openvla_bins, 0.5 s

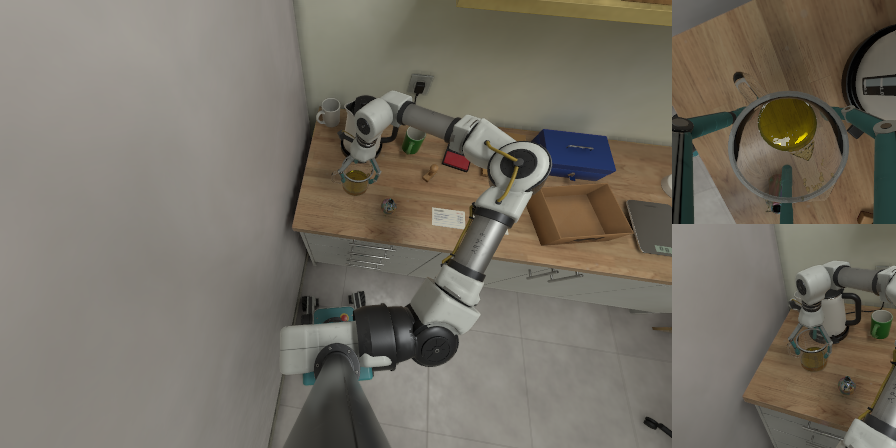R 73 -184 949, -8 32 94, 86 -45 23, 99, tips 0 -51 199, 47 33 199, -49 33 199. Camera 923, 0 -36 -93

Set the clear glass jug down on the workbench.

128 132 138 128 128 126 122 128 128 128 128 128 128 127 128 128
